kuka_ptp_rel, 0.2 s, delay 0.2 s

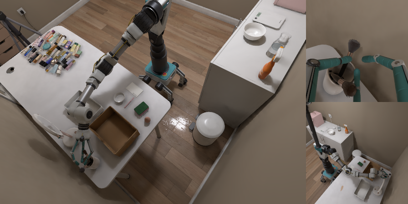R joints 148 122 -102 51 -122 39 -97, 209 -1099 68, 35 -78 -52, -92 -40 -2, 27, tips 0 -20 200, 17 10 199, -17 10 199. Torso joints 244. Base. Camera 708 -898 1048, -33 31 -89, 82 56 -11

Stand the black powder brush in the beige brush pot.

PTP_REL {A1 -2.50, A2 1.66, A3 2.96, A4 5.05, A5 -1.68, A6 2.92, A7 2.83}
GRIP(30.6)
SET_thumb({thumb_x 0.0, thumb_y -2.1, thumb_z 0.0})
SET_index({index_x 3.2, index_y 0.7, index_z -0.5})
SET_middle({middle_x -2.6, middle_y 1.9, middle_z -0.1})
